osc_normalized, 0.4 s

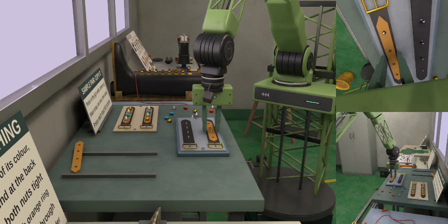R 794 27 816, -1 -1 -100, 62 -78 0, 26. Base. Camera 1618 528 1181, -74 -60 -30, -63 78 0

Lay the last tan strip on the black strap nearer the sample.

[0.021, -0.015, 0.136, 0.000, 0.002, -0.014, 0.31, 0.000, 0.000, 0.000]
